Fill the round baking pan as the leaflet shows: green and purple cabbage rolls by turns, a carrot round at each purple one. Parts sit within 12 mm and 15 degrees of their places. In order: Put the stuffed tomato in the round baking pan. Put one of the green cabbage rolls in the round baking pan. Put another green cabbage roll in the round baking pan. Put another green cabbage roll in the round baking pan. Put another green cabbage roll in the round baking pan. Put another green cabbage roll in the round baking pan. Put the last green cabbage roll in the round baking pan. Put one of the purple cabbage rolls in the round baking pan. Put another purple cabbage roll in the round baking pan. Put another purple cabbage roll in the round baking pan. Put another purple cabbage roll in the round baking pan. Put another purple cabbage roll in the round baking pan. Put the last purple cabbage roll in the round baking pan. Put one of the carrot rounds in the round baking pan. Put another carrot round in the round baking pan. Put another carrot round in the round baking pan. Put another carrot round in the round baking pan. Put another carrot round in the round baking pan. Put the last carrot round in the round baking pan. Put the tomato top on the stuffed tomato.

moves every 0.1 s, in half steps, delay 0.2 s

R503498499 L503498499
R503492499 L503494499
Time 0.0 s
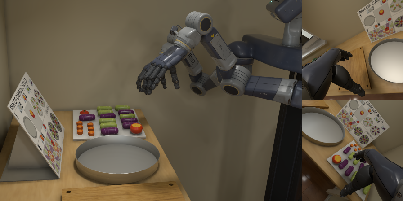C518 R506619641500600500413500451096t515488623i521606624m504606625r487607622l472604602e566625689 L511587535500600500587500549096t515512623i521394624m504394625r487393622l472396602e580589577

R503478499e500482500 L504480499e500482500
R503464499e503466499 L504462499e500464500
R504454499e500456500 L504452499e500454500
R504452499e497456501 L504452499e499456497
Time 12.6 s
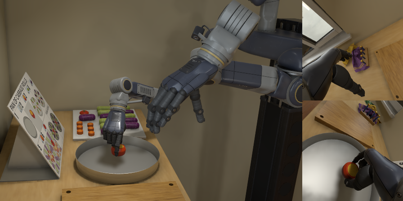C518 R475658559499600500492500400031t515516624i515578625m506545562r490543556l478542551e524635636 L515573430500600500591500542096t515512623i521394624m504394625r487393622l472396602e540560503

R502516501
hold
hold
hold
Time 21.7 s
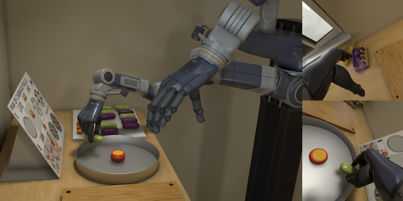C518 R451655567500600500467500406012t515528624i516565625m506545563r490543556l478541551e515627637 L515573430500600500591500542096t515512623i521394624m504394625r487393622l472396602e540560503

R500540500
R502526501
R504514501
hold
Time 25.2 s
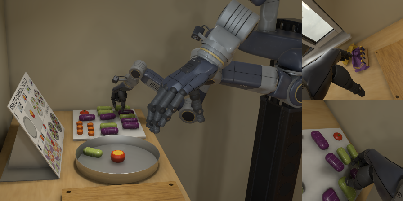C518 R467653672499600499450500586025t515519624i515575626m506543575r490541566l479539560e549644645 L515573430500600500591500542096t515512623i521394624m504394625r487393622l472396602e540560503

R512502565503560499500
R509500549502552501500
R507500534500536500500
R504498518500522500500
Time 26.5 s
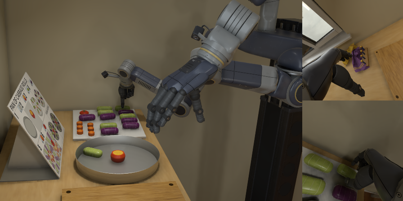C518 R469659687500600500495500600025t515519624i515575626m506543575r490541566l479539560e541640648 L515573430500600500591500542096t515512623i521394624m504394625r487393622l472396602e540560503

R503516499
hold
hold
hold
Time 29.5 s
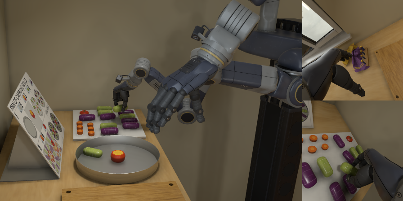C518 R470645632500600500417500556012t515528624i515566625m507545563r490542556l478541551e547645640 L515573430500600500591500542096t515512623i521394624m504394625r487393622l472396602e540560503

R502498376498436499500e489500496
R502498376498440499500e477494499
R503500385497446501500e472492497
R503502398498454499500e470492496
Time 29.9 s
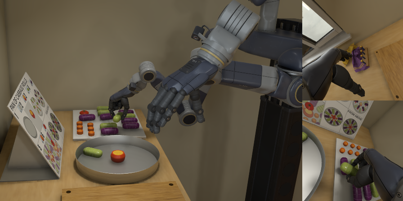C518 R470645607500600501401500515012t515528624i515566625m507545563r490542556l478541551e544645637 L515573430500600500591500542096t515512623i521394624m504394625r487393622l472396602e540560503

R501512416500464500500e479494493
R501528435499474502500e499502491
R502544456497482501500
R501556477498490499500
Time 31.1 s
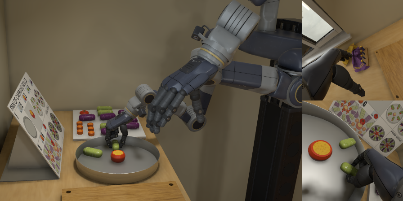C518 R471664584500600500402500482012t515528624i515566625m507545563r490542556l478541551e552649631 L515573430500600500591500542096t515512623i521394624m504394625r487393622l472396602e540560503

Rt500505499i501495499
R502496501t499500500i500499500
Rt500498500i500502500
R502494501t500497500i500503500
R502486501t500497500i500504500
R502476501t500495500i500505500m500499503r500499502l500499501
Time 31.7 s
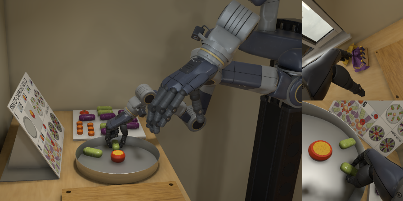C518 R471664584500600500402500482015t515526624i515568625m507545563r490542556l478541551e552649631 L515573430500600500591500542096t515512623i521394624m504394625r487393622l472396602e540560503

R501458504m500499506r501497503l501497503
R498444512500504500500r500499506l501498505
R494444530500514500500m500500506r500499504e454480523
R491452552500524500500m500500506r500500503
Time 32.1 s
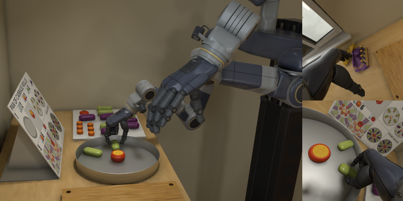C518 R470656585500600500402500482022t515521624i515573625m507544567r490540558l478539553e545647634 L516573430500600500591500542096t515512623i521394624m504394625r487393622l472396602e540560503

R484468577500536500500r500500502l500501503
R479486599500548500500r500500502
R474498614500558500500r500500502l500500502
R472504619500564500500r500500502l500500501e495494515
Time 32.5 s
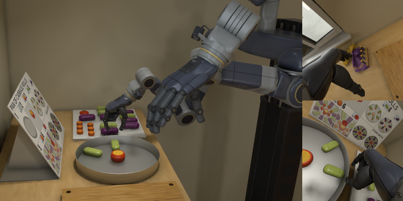C518 R467648598499600500400499505023t515521624i515573625m507543573r490540563l478539557e542645637 L515573430500600500591500542096t515512623i521394624m504394625r487393622l472396602e540560503

R473508624501568498500r500500502e490490518
R473512624502568501500r500500502l501500501e484488516
R473514622502568501500e480486516
R473514622500566500500e471482518
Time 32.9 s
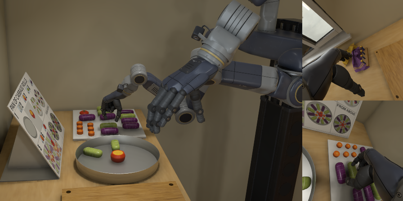C518 R461649625500600499415501552023t515521624i515573625m507544574r490540565l478540559e541643640 L515573430500600500591500542096t515512623i521394624m504394625r487393622l472396602e540560503

R474512620500564500500e466476518
R475510616502560501500e462472519
R479506600502550501500e464472518
R482506578502540501500e468474514
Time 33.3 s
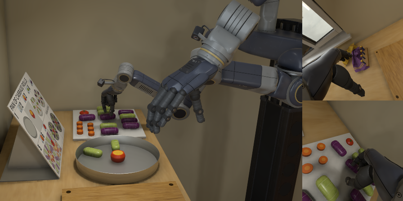C518 R454652652500600499451501587023t515521624i515573625m507544574r490540566l479539559e534638644 L515573430500600500591500542096t515512623i521394624m504394625r487393622l472396602e540560503

R488502553502526501500
R494500530502514501500
R497498514502508501500
R501498503
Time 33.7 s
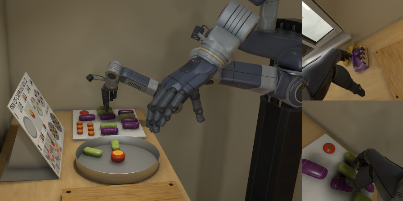C518 R450654668500600499476501597023t515521624i515573625m507544574r490540566l479539559e529634647 L515573430500600500591500542096t515512623i521394624m504394625r487393622l472396602e540560503

hold
hold
R502508501500496500500
R502518501500494500500
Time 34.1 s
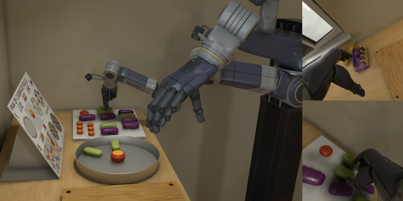C518 R450654669500600500478500598023t515521624i515573625m507544574r490540566l479539559e529634647 L515573430500600500591500542096t515512623i521394624m504394625r487393622l472396602e540560503

R503526499500496500500
R503530499
R503526499
R503516499
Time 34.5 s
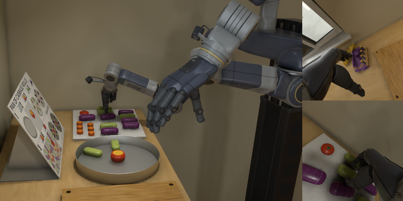C518 R450658669500600500475500597023t515521624i515573625m507544574r490540566l479539559e531636646 L515573430500600500591500542096t515512623i521394624m504394625r487393622l472396602e540560503

hold
R502502501
Rt500499500
hold
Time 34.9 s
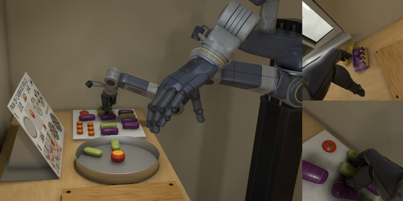C518 R450662669500600500475500597022t515521624i515573625m507544574r490540566l479539559e532636645 L515573430500600500591500542096t515512623i521394624m504394625r487393622l472396602e540560503

Ri500496500
hold
Ri500495500
Ri500495500
Ri500495500
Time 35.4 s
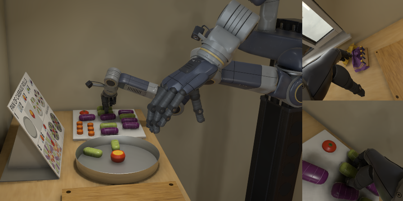C518 R450662669500600500475500597021t515520624i515569625m507544574r490540566l479539559e532636645 L515573430500600500591500542096t515512623i521394624m504394625r487393622l472396602e540560503

Ri500495500
Rt500501500i500499500
Rt501506500i501495499r500500499l500500499
Rt501511498i501492497m500500497r500500497l500500497
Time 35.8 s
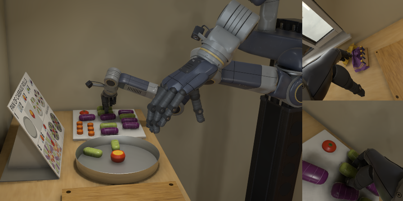C518 R450662669500600500475500597020t515520624i515565626m507544574r490540566l479539559e532636645 L515573430500600500591500542096t515512623i521394624m504394625r487393622l472396602e540560503

Rt501512498i502489497
R503496499m500500497r500500497
R503488499t501511498i502489497m500500497r500500497l501501498
R503476499500498500500i501490497m500500497l501501498
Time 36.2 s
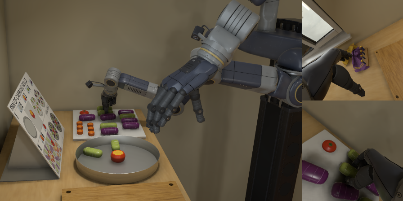C518 R450662669500600500475500597016t515523624i516564625m507544571r490540563l479539557e532636645 L515573430500600500591500542096t515512623i521394624m504394625r487393622l472396602e540560503

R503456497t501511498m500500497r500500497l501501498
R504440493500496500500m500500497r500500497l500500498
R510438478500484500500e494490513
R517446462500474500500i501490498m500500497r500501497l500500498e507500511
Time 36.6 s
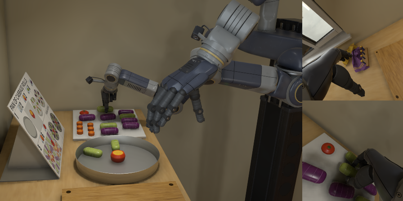C518 R450653668500600500473500596014t515524624i516562625m507544567r490540560l479540554e529634646 L515573430500600500591500542096t515512623i521394624m504394625r487393622l472396602e540560503

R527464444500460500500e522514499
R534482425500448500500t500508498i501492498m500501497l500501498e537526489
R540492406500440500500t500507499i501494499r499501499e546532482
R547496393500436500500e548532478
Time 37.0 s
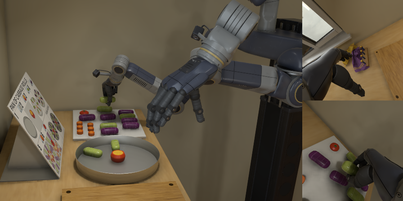C518 R456645653500600500441499581006t516530623i516556624m507544563r490541557l479541552e535637646 L515572430500600500591500542096t515512623i521394624m504394625r487393622l472396602e540560503

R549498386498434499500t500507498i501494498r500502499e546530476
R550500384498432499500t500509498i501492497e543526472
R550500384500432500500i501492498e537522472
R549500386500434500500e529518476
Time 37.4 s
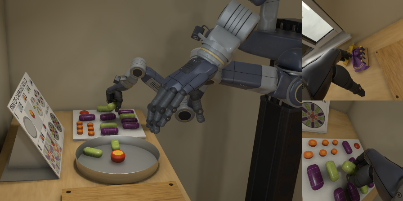C518 R466645631499600500412499547005t516531623i516556624m507545562r490543556l478541551e545644641 L515573430500600500591500542096t515512623i521394624m504394625r487393622l472396602e540560503

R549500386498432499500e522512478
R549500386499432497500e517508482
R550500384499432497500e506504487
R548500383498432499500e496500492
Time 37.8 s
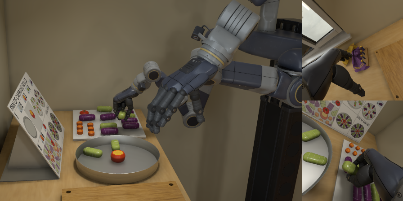C518 R477645606500600501400500496004t516531623i516556625m507545562r490543556l478541551e551647636 L516573430500600500591500542096t515512623i521394624m504394625r487393622l472396602e540560503

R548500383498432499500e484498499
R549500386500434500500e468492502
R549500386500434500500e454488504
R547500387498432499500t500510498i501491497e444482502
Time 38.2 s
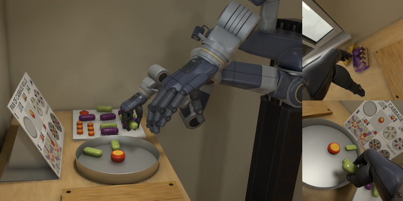C518 R488645580499600501415500447004t516531623i516555625m507545562r490543556l478541551e548647635 L515573430500600500591500542096t515512623i521394624m504394625r487393622l472396602e540560503

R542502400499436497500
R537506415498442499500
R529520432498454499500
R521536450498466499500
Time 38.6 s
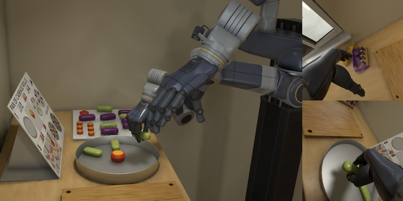C518 R498646557499600501450500413004t515532624i516555625m507545562r490543556l478541551e536643634 L515573430500600500591500542096t515512623i521394624m504394625r487393622l472396602e540560503

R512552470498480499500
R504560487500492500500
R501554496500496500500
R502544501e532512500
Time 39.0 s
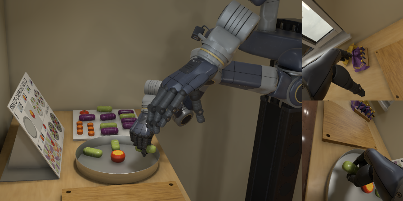C518 R501658549500600501467501406003t515532624i516555625m507545562r490543556l478541551e540645632 L516573430500600500591500542096t515512623i521394624m504394625r487393622l472396602e540560503

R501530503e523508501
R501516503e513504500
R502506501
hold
